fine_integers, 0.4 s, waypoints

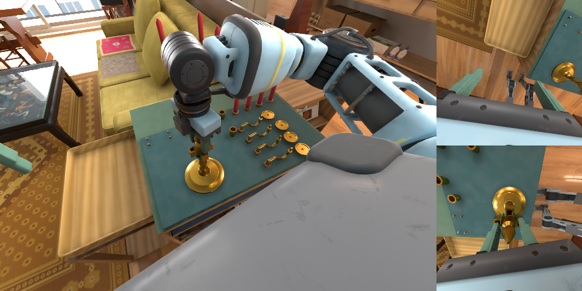R 436 -131 200, 1 0 -100, -99 -17 -1, 39. L 473 225 305, 0 0 -100, 0 -100 0, 110. Base. Head -32 54. Camera 197 -39 534, 50 -31 -81, -53 -85 0
43566,-13143,19966,-24005,20233,-121,3890,47304,22470,30539,31390,-23,-21,11000,0,0,0,-5595,9412

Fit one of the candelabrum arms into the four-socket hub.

43535,-13163,20968,-23987,20263,-115,3875,47306,22465,30550,31390,-22,-17,11000,4,2,4,-5594,9412
